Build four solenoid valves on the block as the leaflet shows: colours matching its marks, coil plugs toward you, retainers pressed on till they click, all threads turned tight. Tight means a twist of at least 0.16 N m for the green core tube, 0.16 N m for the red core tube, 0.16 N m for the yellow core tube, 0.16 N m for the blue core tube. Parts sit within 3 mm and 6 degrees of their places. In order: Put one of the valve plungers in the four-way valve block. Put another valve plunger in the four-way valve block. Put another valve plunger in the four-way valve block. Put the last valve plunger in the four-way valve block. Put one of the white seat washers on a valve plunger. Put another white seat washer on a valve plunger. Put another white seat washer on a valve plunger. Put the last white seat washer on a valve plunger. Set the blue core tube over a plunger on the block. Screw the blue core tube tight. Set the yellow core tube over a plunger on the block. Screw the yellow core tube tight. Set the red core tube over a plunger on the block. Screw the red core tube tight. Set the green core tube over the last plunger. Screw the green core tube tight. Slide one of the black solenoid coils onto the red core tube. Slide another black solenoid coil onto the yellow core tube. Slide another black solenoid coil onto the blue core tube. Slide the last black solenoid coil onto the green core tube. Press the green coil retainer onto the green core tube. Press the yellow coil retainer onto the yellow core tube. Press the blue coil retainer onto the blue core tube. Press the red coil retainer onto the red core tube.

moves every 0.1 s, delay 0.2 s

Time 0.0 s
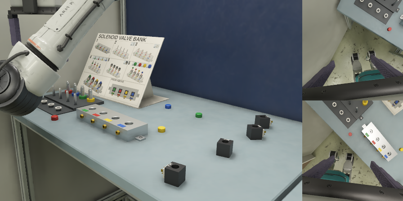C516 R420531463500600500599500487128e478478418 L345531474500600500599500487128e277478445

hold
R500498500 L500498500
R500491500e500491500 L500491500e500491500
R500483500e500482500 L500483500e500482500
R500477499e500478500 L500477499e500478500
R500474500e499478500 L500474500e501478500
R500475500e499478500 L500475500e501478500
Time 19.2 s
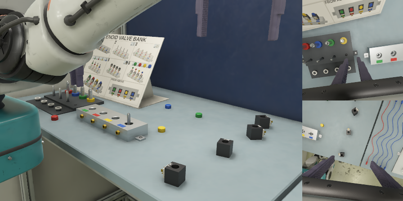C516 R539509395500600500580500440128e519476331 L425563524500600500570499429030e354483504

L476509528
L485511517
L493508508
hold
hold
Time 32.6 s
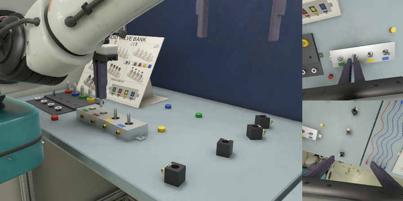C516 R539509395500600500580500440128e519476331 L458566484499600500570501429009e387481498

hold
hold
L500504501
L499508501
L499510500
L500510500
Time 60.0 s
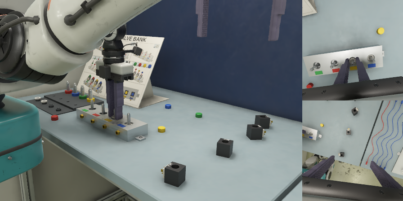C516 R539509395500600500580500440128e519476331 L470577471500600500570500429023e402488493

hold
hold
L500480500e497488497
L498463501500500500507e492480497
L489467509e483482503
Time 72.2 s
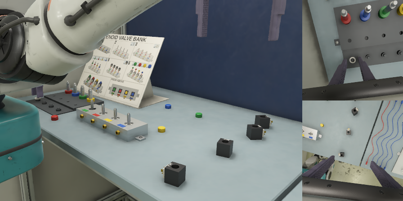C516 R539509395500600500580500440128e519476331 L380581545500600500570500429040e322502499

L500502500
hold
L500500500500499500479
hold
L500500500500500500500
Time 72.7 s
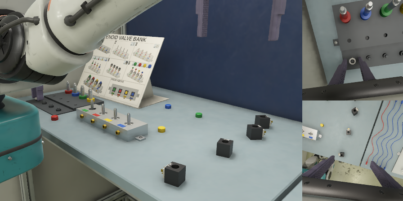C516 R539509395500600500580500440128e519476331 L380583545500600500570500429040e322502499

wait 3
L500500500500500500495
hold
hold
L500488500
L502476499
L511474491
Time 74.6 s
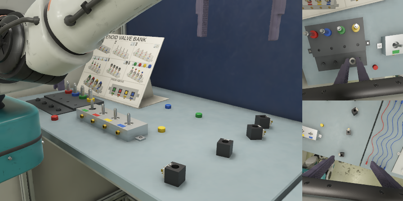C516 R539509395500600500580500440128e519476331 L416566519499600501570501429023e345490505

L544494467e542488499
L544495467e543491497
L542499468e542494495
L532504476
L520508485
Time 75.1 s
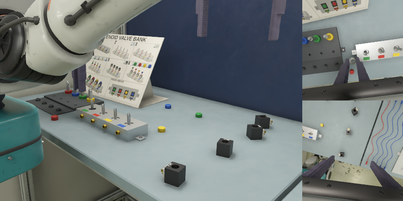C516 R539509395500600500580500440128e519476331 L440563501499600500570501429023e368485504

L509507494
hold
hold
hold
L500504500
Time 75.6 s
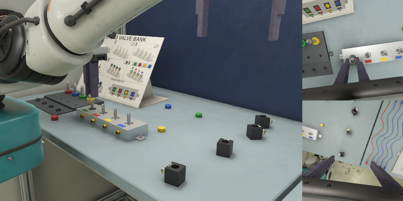C516 R539509395500600500580500440128e519476331 L447566495500600500570500429023e374486504

L499508499
L499513499
L500515500
L500517500
L500516500
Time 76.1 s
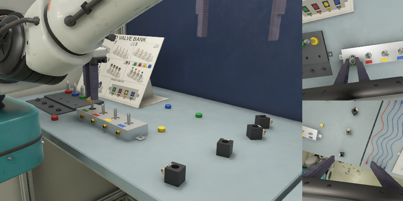C516 R539509395500600500580500440128e519476331 L447570495500600500570500429023e375488504

L500514500
L500509500
L500504500
hold
hold
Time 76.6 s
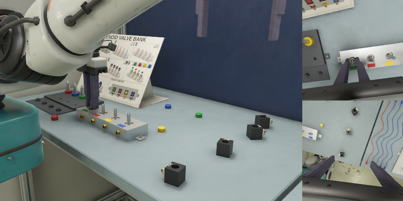C516 R539509395500600500580500440128e519476331 L447577495500600500570500429023e375491505

L500500500500500500510
hold
hold
hold
hold
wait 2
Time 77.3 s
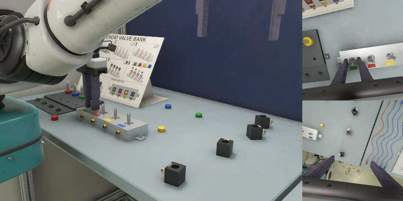C516 R539509395500600500580500440128e519476331 L447577495500600500570500429033e375491505

hold
L500481500e497488497
L499464502500500500515e493482496
L494465513e487486498
L487478526e482494501
L482488539e478500503
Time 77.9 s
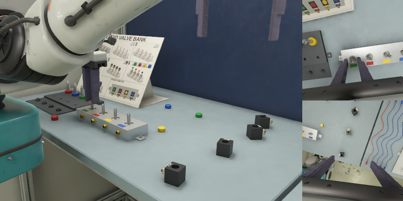C516 R539509395500600500580500440128e519476331 L447567496500600500570500429033e372486504

L478494546e477505504
L476497549e479507504
L476499550e482507503
L476499551e486507503
L476499550e489506502
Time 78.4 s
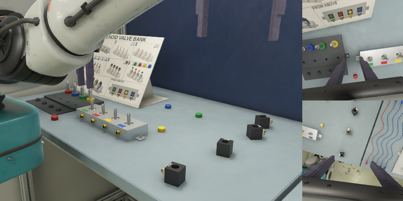C516 R539509395500600500580500440128e519476331 L436562518500600500570500429048e361488506

L477500550e493505501
L476501550
L476502550
L478505547
L484509535
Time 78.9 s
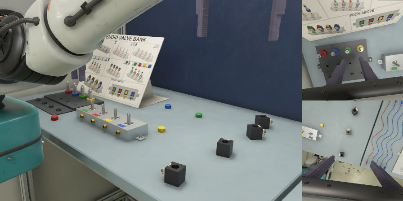C516 R539509395500600500580500440128e519476331 L422562546500600499570499429048e358492507

L491511521
L497508510
L499503503
hold
hold
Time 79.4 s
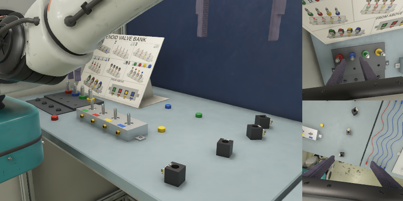C516 R539509395500600500580500440128e519476331 L416566559500600500570500429048e361496508

L501506500
L501514500
L501520500
L500523500e500507501
L500524500e500508501
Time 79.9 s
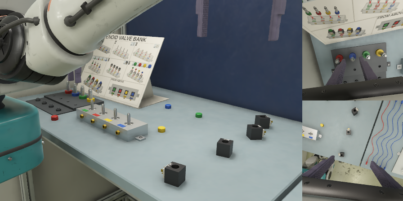C516 R539509395500600500580500440128e519476331 L416570559500600500570500429048e361499508

L500523499e500508501
L500519500
L500513500
L500506500
hold
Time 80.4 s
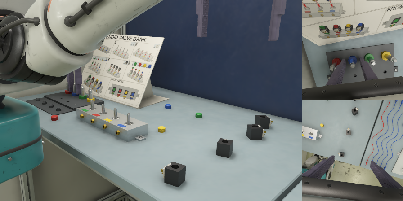C516 R539509395500600500580500440128e519476331 L416582559500600500570500429048e361503509

hold
L500500500500500500460
L500500500500500500460
L500500500500500500460
L500500500500500500460
L500500500500500500490
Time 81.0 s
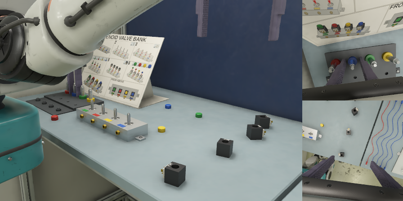C516 R539509395500600500580500440128e519476331 L416583559500600500570500429034e361503509

L500500500500500500490
L500500500500500500490
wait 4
L500488500
L500475500
L501464500
L502460497
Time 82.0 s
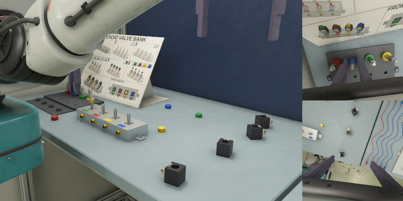C516 R539509395500600500580500440128e519476331 L416577559500600500570500429031e361501509

L506455491e501479496
L511454483e502477495
L517461472e501478494
L523470463e502481494
L527479458e505485495
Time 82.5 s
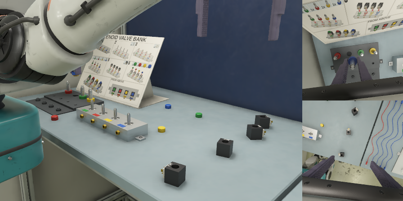C516 R539509395500600500580500440128e519476331 L421555552500600501570500429031e361490506

L529485456e507488495
L530490455e511489495
L531492455e514490495
L530495454e516492495
L530496454e518492494
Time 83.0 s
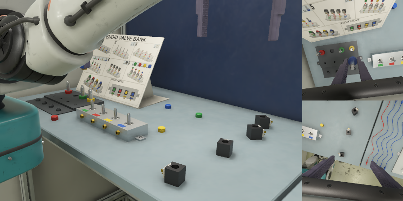C516 R539509395500600500580500440128e519476331 L437547528500600501570501429031e366483504

L530498454e521493493
L530498454e524493492
L530500454e525493490
L530500454e527494489
L530501454e529495487
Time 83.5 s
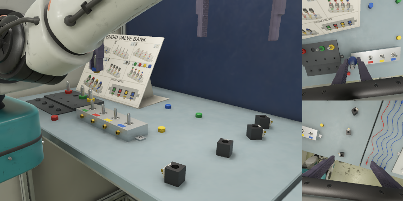C516 R539509395500600500580500440128e519476331 L453545503500600501571501429031e379478500

L530502454e530497486
L530504454e532499484
L530506454e532499481
L530509455e533501479
L529513456e532504479
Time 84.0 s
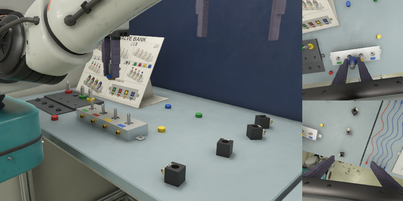C516 R539509395500600500580500440128e519476331 L470547478499600500570501429031e396477491

L525523462e529510482
L520532470e524514486
L512532482
L505525493
L500514499
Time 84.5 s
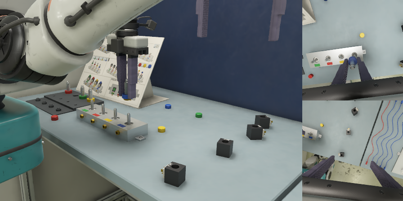C516 R539509395500600500580500440128e519476331 L482560460499600500570501429031e412482482

L499505501
hold
L500500500
L500500500
L500503500
L500508499
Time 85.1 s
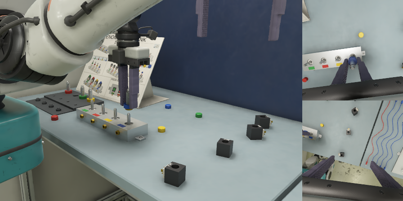C516 R539509395500600500580500440128e519476331 L482564460500600500570500429031e412484483

L499513499
L499516500
L500517500
L501517500
L500514500
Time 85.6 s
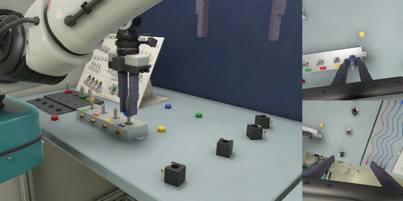C516 R539509395500600500580500440128e519476331 L482571460500600500570500429031e413488484

L500509500500500499500
L500504500
hold
hold
L500501500500523500500e500500500
L500501500500546500500
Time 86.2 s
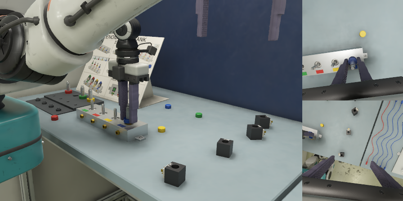C516 R539509395500600500580500440128e519476331 L482575460500600500570500429031e413490484

L500501500500554500500
L500501500500554500500e501509503
L500501500500554500500
L500501500500554500500
L500501500500554500500e501507502
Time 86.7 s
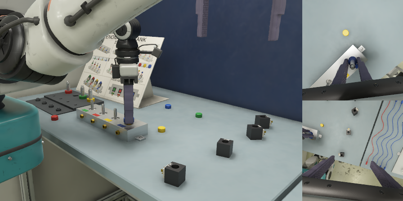C516 R539509395500600500580500440128e519476331 L482575460500600500494500400031e413494486

L500501500500554500500
L500501499500555500500
L500501499500555500500e502505500
L500501499500554500500
L500501499500554500500
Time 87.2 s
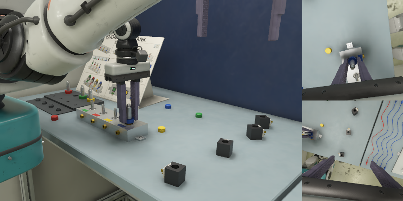C516 R539509395500600500580500440128e519476331 L482575460500600500411500454031e413497487

L500501499500554500500e499506502
L500501499500554500500
L500501499500555500500
L500501499500555500500e500505501
L500501499500554500500
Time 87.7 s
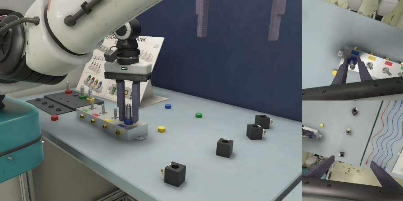C516 R539509395500600500580500440128e519476331 L482575460500600500414500551031e413501488

L500501499500554500500e501503500
L500501500500554500500
L500501500500551500500
L500501500500532500500
L500501500500511500500
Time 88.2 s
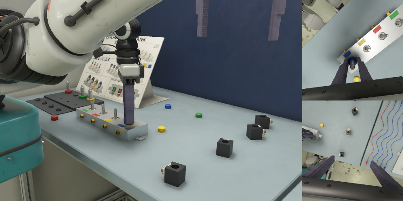C516 R539509395500600500580500440128e519476331 L482575460501600500498500600031e412503488

hold
hold
L500501500500500500510
L500501500500500500508
hold
hold
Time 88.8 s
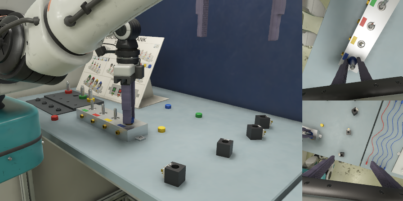C516 R539509395500600500580500440128e519476331 L482576460501600500517500598034e412504489

L500500500500487500500e500494499
L500499500500466500500
L500499500500451500500
L500500500500446500500
L500500500500446500500e502495498
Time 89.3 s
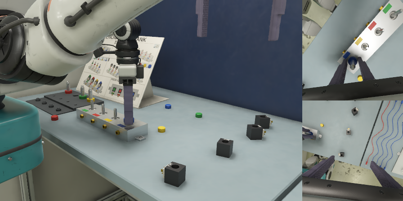C516 R539509395500600500580500440128e519476331 L482576460500600500474500597039e413502488

L500500500500446500500
L500500500500446500500e501493498
L500500501500446500500
L500499500500446500500
L500500500500446500500e501495498
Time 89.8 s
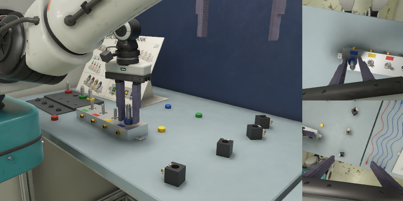C516 R539509395500600500580500440128e519476331 L482576460500600500404500529039e413499488

L500500500500446500500
L500500500500446500500e500492498
L500500500500446500500
L500500500500446500500
L500500500500446500500e500492497
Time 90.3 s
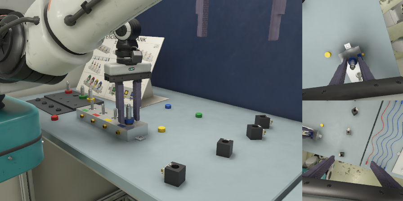C516 R539509395500600500580500440128e519476331 L482576460500600500426501433039e413496487

L500500500500446500500
L500500499500446500500
L500500500500446500500e500492497
L500500500500446500500
L500500500499446500500e500490496
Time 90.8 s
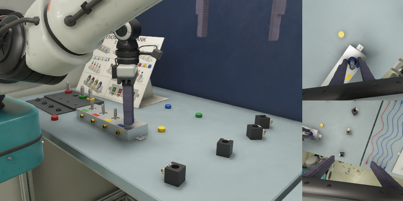C516 R539509395500600500580500440128e519476331 L482576460500600501518501402039e413493485

L500500500499446499500
L500500501500446500500
L500500500500446500500e501490494
L500500499500446500500
L500499500500447500500
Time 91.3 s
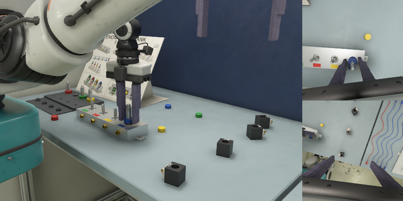C516 R539509395500600500580500440128e519476331 L482576460500600500593500464039e414488483

L500500500500447500500e501489493
L500500501500458500500
L500500500500479500500
hold
hold
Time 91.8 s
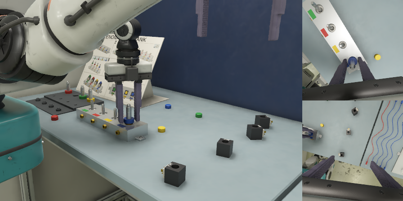C516 R539509395500600500580500440128e519476331 L482576460500600500591500541039e414483480

L500500500500501500461
hold
hold
hold
hold
hold
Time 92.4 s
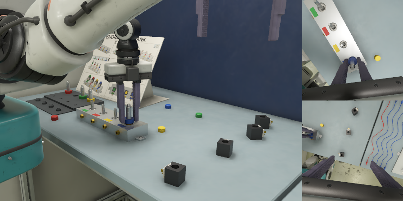C516 R539509395500600500580500440128e519476331 L482576460500600500592500540031e414483480

L500500500500512500500
L500500500500534500500
L500500500500549500500e497508507
L500500500500554500500
L500500500500555500500e499510506
L500500500500554500500
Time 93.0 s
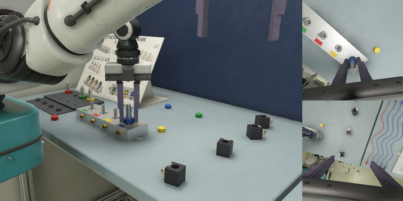C516 R539509395500600500580500440128e519476331 L482576460500600500599500488031e414487482

L500500500500554500500e499507504
L500500500500555500500
L501500500500555500500
L501500500500554500500e501509503
L501500500500554500500
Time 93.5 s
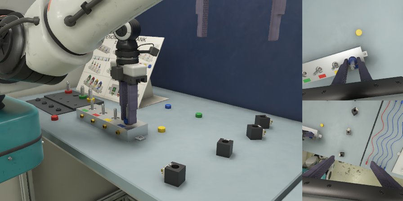C516 R539509395500600500580500440128e519476331 L482576460500600500541500409031e413492485

L501500500500555500500e499507503
L501500500500555500500
L501500499500554500500e501506501
L501500499500554500500
L500500499500555500500
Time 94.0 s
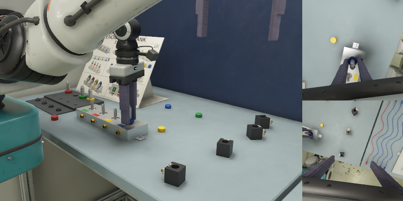C516 R539509395500600500580500440128e519476331 L482576460500600500443500418031e413496487

L500500499500555500500e499505502
L500500499500555500500
L500500499500555500500e502505500
L500500499500554500500
L500500499500554500500e500504501
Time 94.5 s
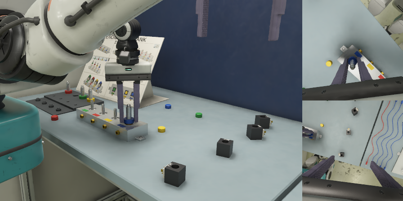C516 R539509395500600500580500440128e519476331 L482576460500600500400500507031e413500488

L500500499500555501500
L500500499500555500500e501503500
L500500499500555500500
L500500499500555500500
L500500499500554500500e499503501
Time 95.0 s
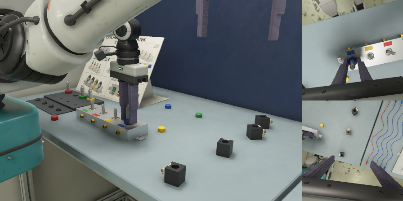C516 R539509395500600500580500440128e519476331 L482576460500600500454500589031e413502488

L500500500500542500500
L500500500500521500500
hold
hold
L500500500500499500510
